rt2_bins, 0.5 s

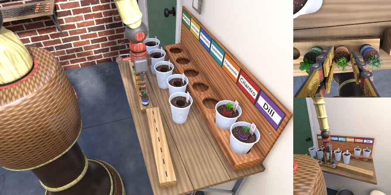R 480 -81 69, 0 0 -100, -32 -95 0, 32. Base. Camera 168 -741 722, 32 64 -70, 86 -50 -6

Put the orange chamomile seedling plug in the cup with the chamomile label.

0 130 123 178 128 128 130 196 128 128 128
